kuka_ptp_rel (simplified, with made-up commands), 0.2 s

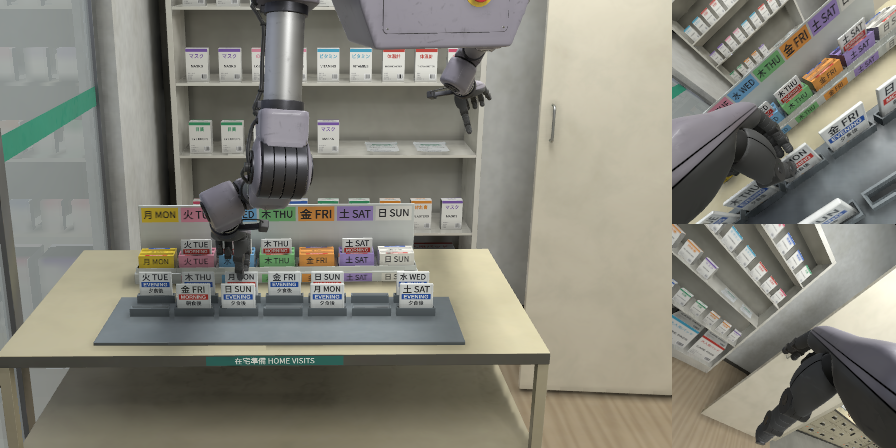R joints 65 13 7 124 25 -123, 768 -443 308, 25 -39 -89, 82 -40 41, 96, tips 15 -12 123, 26 105 124, 5 106 125, -16 106 122, -40 102 103. L joints -21 6 95 27 -34 -30, 346 266 80, 10 -3 -99, -95 30 -11, 12, tips 15 -33 124, 22 -59 126, 5 -61 125, -11 -40 66, -27 -38 60. Torso joints 805. Base. Camera -1300 515 700, 92 -26 -30, -27 -96 0

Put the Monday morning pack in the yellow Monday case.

R: PTP_REL {A1 -0.03, A2 0.03, A3 0.08, A4 0.10, A5 0.01, A6 -0.11}
L: PTP_REL {A1 0.62, A2 -0.19, A3 -1.73, A4 0.72, A5 0.96, A6 -1.07}
L: GRIP(4.8)
L: SET_thumb({thumb_x 0.0, thumb_y -2.0, thumb_z 0.0})
L: SET_index({index_x -0.4, index_y 3.8, index_z -0.9})
L: SET_middle({middle_x 0.0, middle_y 2.3, middle_z 0.1})
